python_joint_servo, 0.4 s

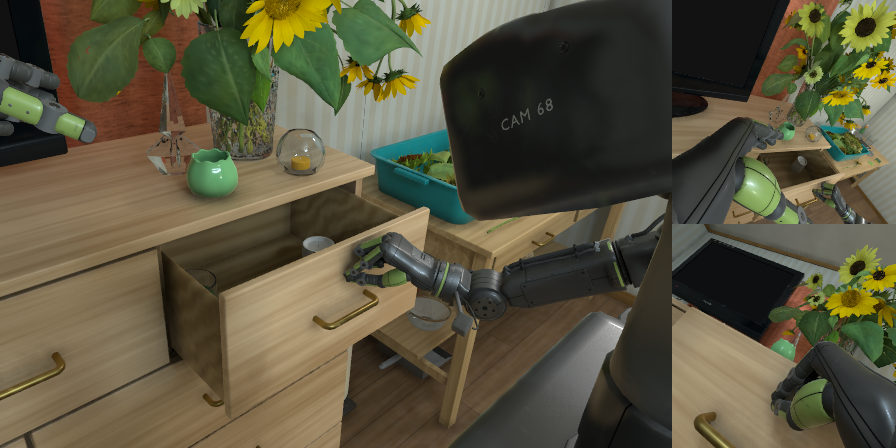R joints 83 84 -117 108 74 41 5, 500 -312 1026, 76 46 -47, 41 22 88, 0, tips 14 36 124, 19 43 123, 6 44 68, -10 41 61, -21 40 55. L joints 80 34 -15 104 88 -88 79, 436 105 1377, -10 -90 -42, -99 12 -3, 96, tips 15 12 123, 21 -106 124, 4 -106 125, -13 -107 122, -28 -104 102. Torso joints 439. Camera 10 228 1494, 62 -63 -46, -69 -72 6
right.servo_j([1.446, 1.464, -2.034, 1.879, 1.284, 0.711, 0.083])
right.gripper.move(0.000)
right.move_thumb(0.014, 0.036, 0.124)
right.move_index(0.019, 0.043, 0.123)
right.move_middle(0.006, 0.044, 0.068)
right.move_ring(-0.010, 0.041, 0.061)
right.move_little(-0.021, 0.040, 0.055)
left.servo_j([1.390, 0.598, -0.268, 1.818, 1.537, -1.530, 1.374])
left.gripper.move(0.096)
left.move_thumb(0.015, 0.012, 0.123)
left.move_index(0.021, -0.106, 0.124)
left.move_middle(0.004, -0.106, 0.125)
left.move_ring(-0.013, -0.107, 0.122)
left.move_little(-0.028, -0.104, 0.102)
torso.move(0.439)

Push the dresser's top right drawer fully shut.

right.servo_j([1.500, 1.167, -2.058, 1.523, 1.335, 0.728, 0.217])
right.move_thumb(0.019, 0.074, 0.106)
right.move_index(0.024, 0.018, 0.106)
right.move_middle(0.006, 0.045, 0.064)
right.move_ring(-0.011, 0.043, 0.057)
right.move_little(-0.022, 0.042, 0.051)
left.servo_j([1.390, 0.597, -0.268, 1.815, 1.537, -1.530, 1.371])
